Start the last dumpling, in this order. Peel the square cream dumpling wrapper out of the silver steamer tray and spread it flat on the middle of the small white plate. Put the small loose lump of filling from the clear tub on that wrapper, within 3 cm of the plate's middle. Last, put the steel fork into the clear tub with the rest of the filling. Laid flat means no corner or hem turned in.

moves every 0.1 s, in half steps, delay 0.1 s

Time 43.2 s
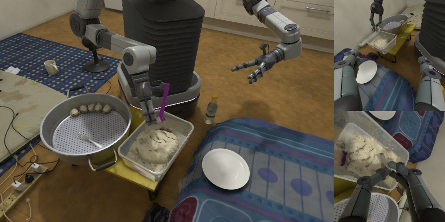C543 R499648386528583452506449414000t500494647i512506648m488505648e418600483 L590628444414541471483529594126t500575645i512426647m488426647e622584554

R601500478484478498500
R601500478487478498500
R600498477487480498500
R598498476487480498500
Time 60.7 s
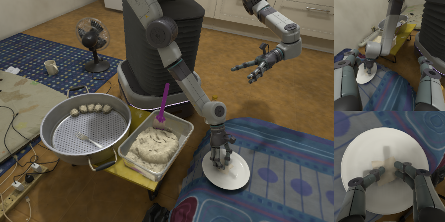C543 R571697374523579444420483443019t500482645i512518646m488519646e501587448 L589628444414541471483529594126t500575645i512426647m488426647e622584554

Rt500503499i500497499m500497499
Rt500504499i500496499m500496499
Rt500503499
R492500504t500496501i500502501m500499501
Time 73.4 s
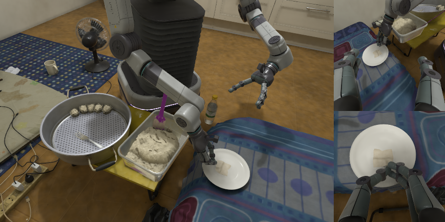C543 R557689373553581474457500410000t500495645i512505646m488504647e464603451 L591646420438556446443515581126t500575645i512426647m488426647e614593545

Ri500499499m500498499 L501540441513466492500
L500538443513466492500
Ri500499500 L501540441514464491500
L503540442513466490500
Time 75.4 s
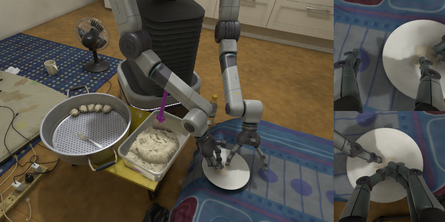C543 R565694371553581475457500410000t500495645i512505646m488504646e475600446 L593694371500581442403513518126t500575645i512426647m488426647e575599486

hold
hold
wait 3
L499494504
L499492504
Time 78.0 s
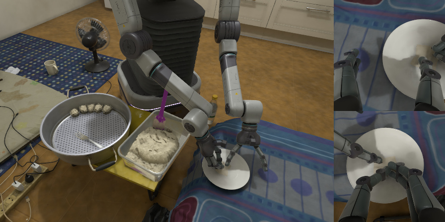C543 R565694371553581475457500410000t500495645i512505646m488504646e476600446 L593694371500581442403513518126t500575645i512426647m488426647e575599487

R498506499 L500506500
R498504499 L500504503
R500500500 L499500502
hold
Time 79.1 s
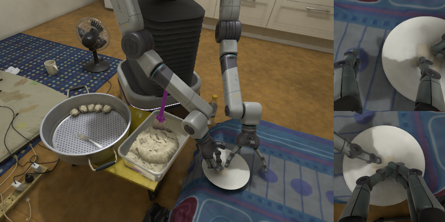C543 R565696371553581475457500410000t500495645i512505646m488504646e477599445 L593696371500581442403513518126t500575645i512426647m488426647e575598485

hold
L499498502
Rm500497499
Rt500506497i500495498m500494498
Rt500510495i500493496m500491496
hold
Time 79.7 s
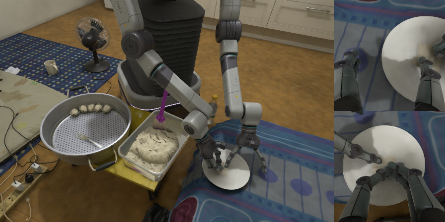C543 R565696371553581475457500410000t500497644i512503645m488502646e477599445 L593696371499581442402512518126t500575645i512426647m488426647e575598484

Ri500494497 L500498503
R499496502t500508496
R499498502 L500500503
hold
R499498502
R497500500
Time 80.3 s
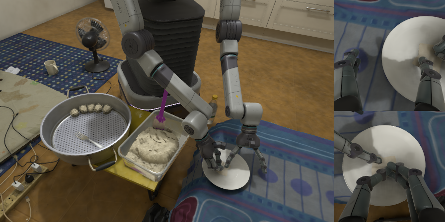C543 R565696371553581474457500410000t500497644i512503645m488502646e477598445 L593696371499581442402512519126t500576645i512426647m488426647e575598484

R496500499 Lt500499501
R493500500
R491498498
R490500500
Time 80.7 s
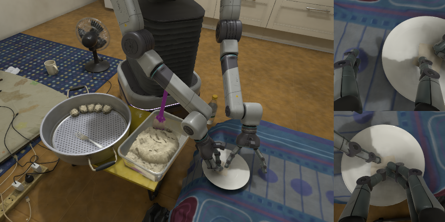C543 R564697370553581474457500410000t500496644i512503645m488502646e477598445 L593696371499581442402512519126t500576646i512426647m488426647e575598484

R490500500 Lt500499500
R491500498 Lt500498500
R494500501
hold
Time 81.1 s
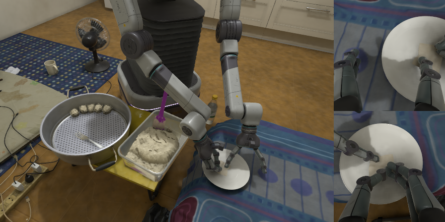C543 R563697370553581474457500410000t500496644i512503645m488501645e476599445 L593696371499581442402512519126t500575645i512426647m488426647e575598484

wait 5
Lt500498501
hold
hold
hold
hold
Lt500498501
hold
hold
hold
R496500502
R493500500
R488500499
R488500499
R490500500
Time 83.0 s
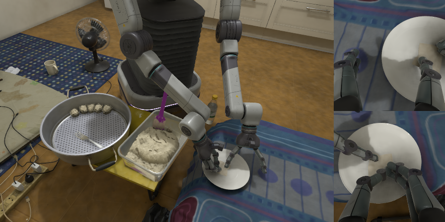C543 R562697369553581474457500410000t500496644i512503645m488501645e475599444 L593696371499581442402512519126t500575645i512426647m488426647e575598484

R488500499
R490500500
hold
R496500502 Lt500497501
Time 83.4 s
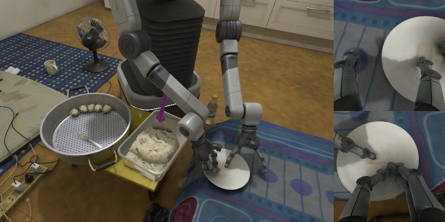C543 R561697369553581474457500410000t500496644i512503645m488501645e474599444 L593696371499581442402512519126t500575645i512426647m488426647e575598484

Rt500502499i500499500m500499500
Rt500500499i500500501m500501500
L500500503
Rt500501499
R497494500i500499499
R490486500
R484480498
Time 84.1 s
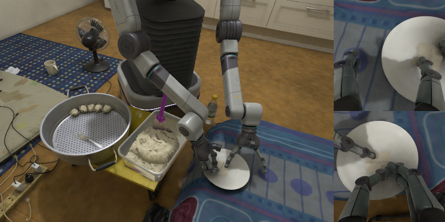C543 R560696368553581475457500410000t500495644i512504646m488503646e474599445 L593696370499581442402512519126t500575645i512426647m488426647e575598484

R478480496
R475484497
R486490499 Lt500498502
R494494501
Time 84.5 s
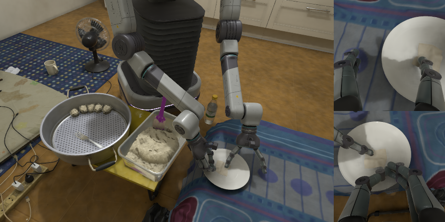C543 R555693367553581474457500410000t500495644i512504646m488503646e467602446 L593696370499581442402512519126t500575646i512426647m488426647e575598484

Lt500498501
hold
L499502504
hold
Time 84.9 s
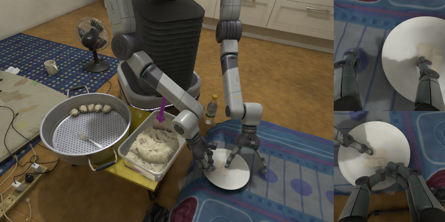C543 R555693368553581474457500410000t500495644i512504646m488503646e467602446 L593696370499581442402512519126t500575646i512426647m488426647e575598484

L499500504
R500498503 Lt500499500
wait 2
R502496501
R511496508
R524496515
R530496520 L499494504
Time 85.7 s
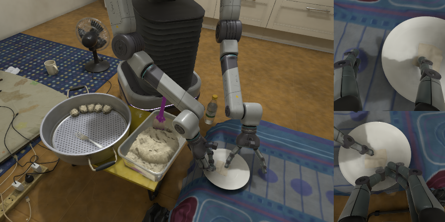C543 R558693369553581475457500410000t500495644i512504646m488503646e469601447 L593696370499581442402512518126t500575645i512426647m488426647e575598484

R532494521 L500488503
R530494520 L501484498500500497500
R525498516 L499484494t500501500
R516506512 L496490492
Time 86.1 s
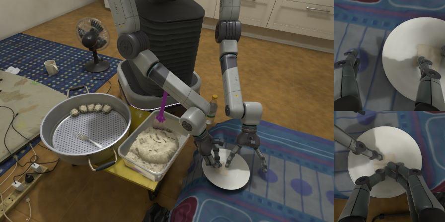C543 R564693372553581475457500410000t500495644i512504646m488503646e473601449 L593695370500581442403513518126t500574646i512426647m488426647e575599485

R505512506 L496496489
R500512503 L498502493
R500508500 L498506499500500497500
Rm500498500
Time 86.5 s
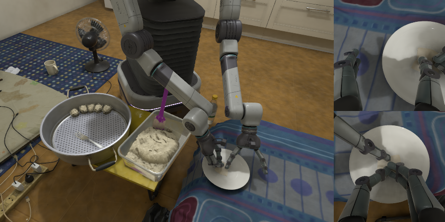C543 R566696374553581474457500410000t500495644i512504646m488503646e477600448 L593695368500581442403514518126t500575646i512426647m488426647e574597482

Rt500505498i500497499m500495499 L499498502
Rt500509496i500494497m500492497
Rt500510496
hold
hold
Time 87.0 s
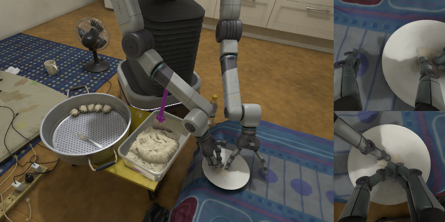C543 R566696374553581474457500410000t500497644i512503645m488502646e477600448 L593696368501581442403514518126t500575646i512426647m488426647e574596481

R499498502
R499500502t500508496
hold
R499500502
hold
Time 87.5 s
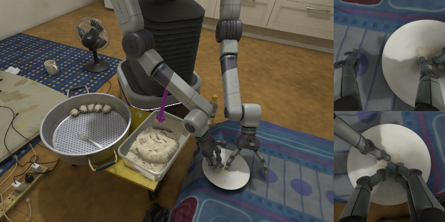C543 R566697373553581474457500410000t500497644i512503645m488502646e478599448 L593696368501581442403514518126t500575646i512426647m488426647e574596481

Rm500493497
Lt500500499
hold
hold
R499500504
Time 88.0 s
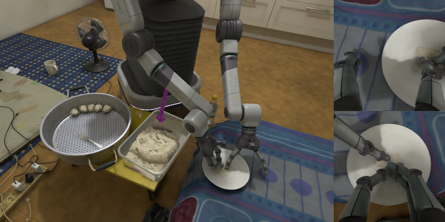C543 R566697373553581474457500410000t500497644i512503645m488501646e478599448 L593696368501581442403514518126t500575645i512426647m488426647e574596481

hold
R498500503502500501500 Lt500500501
hold
hold
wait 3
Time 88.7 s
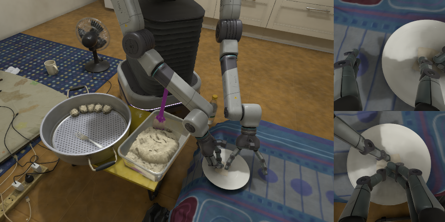C543 R566697373553581475457500410000t500497644i512503645m488501646e478599447 L593696368501581442403514518126t500575646i512426647m488426647e574596481

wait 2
L499498502
L499500502
Lt500499500
hold
L500500503
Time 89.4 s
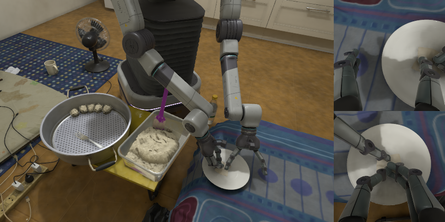C543 R566697373553581475457500410000t500497644i512503645m488502646e478599447 L593696368500581442403514519126t500575645i512426647m488426647e574596480

Lt500499500
L503498502t500499500
L506498502
L507498500
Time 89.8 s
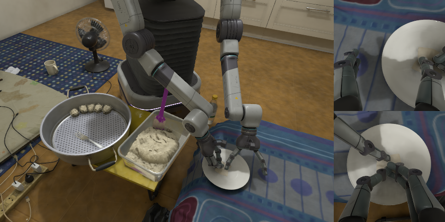C543 R566697373553581475457500410000t500497644i512503645m488501646e478599447 L593696368500581442403513519126t500576645i512426647m488426647e574596480

L508498499
L508498499t500497501
L507498500t500496502
L507498500
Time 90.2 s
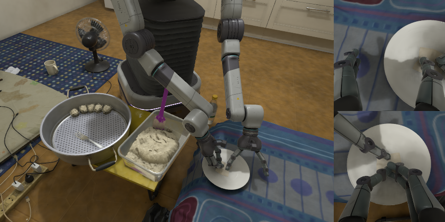C543 R566697373553581475457500410000t500497644i512503645m488501646e478599447 L594696367500581442403513519126t500577644i512426647m488426647e575595478

L507500500t500495502
L509500502t500495502
L509498502t500494503
Lt500494503
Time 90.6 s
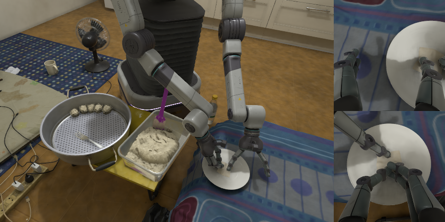C543 R566697373553581475457500410000t500497644i512503645m488502646e478599447 L596696366500581442403513519126t500577645i512426647m488426647e576594477

R498502503 Lt500494503
hold
R499500504 Lt500495502
Rt500503499i500498500m500498499
Rt500499500i500501501m500501500
hold
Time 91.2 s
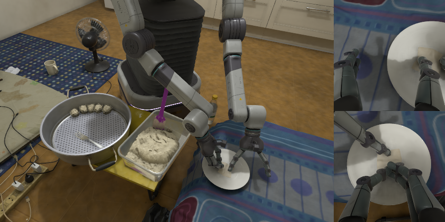C543 R566697374553581475457500410000t500496644i512504646m488502646e478599447 L596696366500581442403513519126t500575646i512426647m488426647e576594477

hold
R499494502i500499499
R497486500 Lt500496501
R497478498
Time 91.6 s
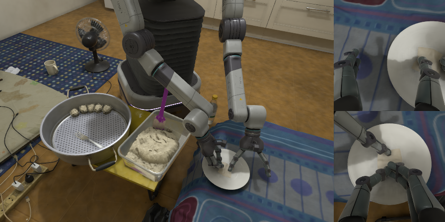C543 R566696374553581475457500410000t500495644i512504646m488503646e478599448 L596696366500581442403513519126t500575646i512426647m488426647e576594477

R501480488
R504490478
R506500479
R504508488
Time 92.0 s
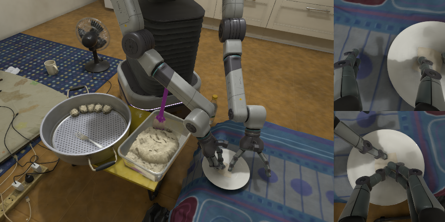C543 R567694370553581475457500410000t500495644i512504646m488503646e479598445 L596696366500581442403513518126t500575645i512426647m488426647e576594477

R502510494
R500508497
R499504502
Rm500498500
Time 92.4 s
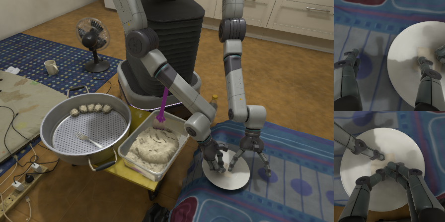C543 R567697369553581475457500410000t500495644i512504646m488503646e482596443 L596696366500581442403513519126t500575645i512426647m488426647e576594477

Rt500505498i500496499m500496499
Rt500509496i500493497m500493497
R498498503m500493497
R498500503m500492496
Rt500508496
Rm500493497
R498502503
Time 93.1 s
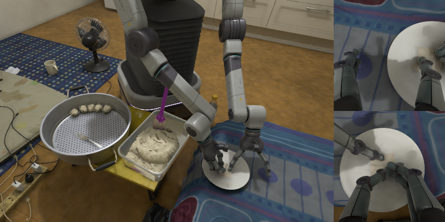C543 R567697368553581475457500410000t500497644i512503646m488502646e482596443 L596696366500581442403513518126t500575645i512426647m488426647e576594477

R496502505m500493497
R495500504500500500500
R492502504
R490502503 Lt500497502
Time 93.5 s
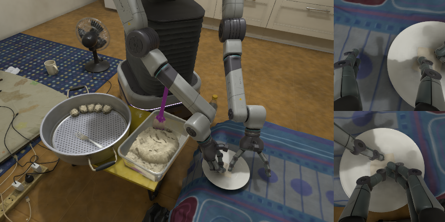C543 R567697368553581475457500410000t500497644i512503646m488501645e482596443 L596696366500581442403513518126t500575645i512426647m488426647e576594477

R490502503
R489500502
R489502502
R490502500
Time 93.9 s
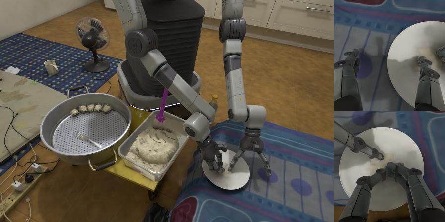C543 R566697368553581475457500410000t500497644i512503646m488501645e481596443 L596696366500581442403513518126t500575646i512426647m488426647e576594477

Lt500497501
R490502500
R490500500t500507497i500495498m500496498
R489500502t500501499i500499500m500501500
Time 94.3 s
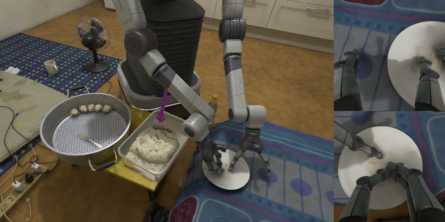C543 R565697368553581475457500410000t500497644i512503646m488500645e480597443 L596696366500581442403513518126t500575646i512426647m488426647e576594477

R490502500t500499500i500501500m500502501 Lt500497500
R492502501
R492500501m500502501
R490502500
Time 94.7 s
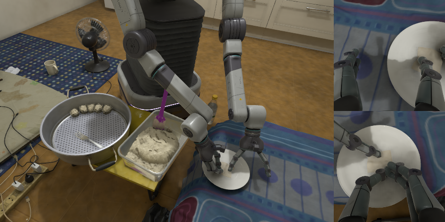C543 R564697368553581475457500410000t500495644i512504646m488501645e479597443 L596696366500581442403513518126t500575645i512426647m488426647e576594477

R492502501i500499500
Rm500503501 Lt500497502
Rt500500499
hold
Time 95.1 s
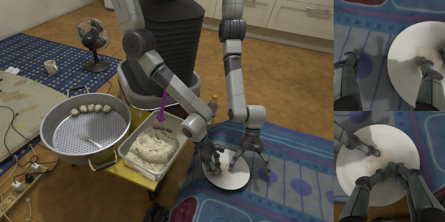C543 R563697367553581475457500410000t500495644i512504646m488501645e479597443 L596696366500581442403513518126t500575645i512426647m488426647e576594477

R496498502m500503501 L499498504
R496480502t500496501i500503500m500507502 L499484504
R496460502500498500500t500488501i500510500m500514502 L501464506
R495436504499494502500t500484502i500514501m500517502 L501438506t500501500
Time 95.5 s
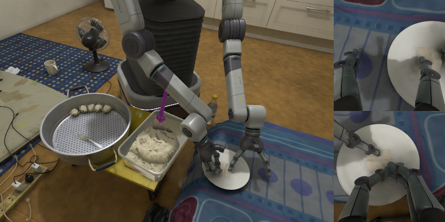C543 R563695368553581475457500410000t500493644i512505646m488506646e475599445 L596695367500582442403514519126t500573646i512426647m488426647e576597481

R492424507501488506500t500488501i500512501m500513501 L503424512500498500500t500502499
R488430509502480511500t500494500m500507500 L512432534504496501500t500502499
R486438512504470515500t500499500 L521444556507494500500
R485442514505466516500m500500499 L526456569510492500500
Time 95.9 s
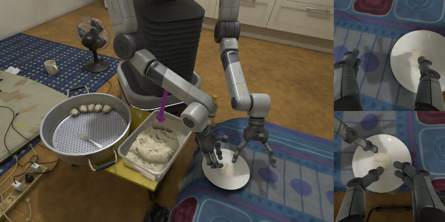C543 R561682369551584480465499406023t500479645i512517647m488520647e468601446 L597681370501582443402514517126t500574646i512426647m488426647e575601491

R485442514505464516500e480486460 L528462573512492501500
R482448517505466516500m500499500e485484459 L526466572512492501500
R480452517504466518500t500501500 L528466573510492500500
R477456518504466518500 L528466573510492500500e507508550
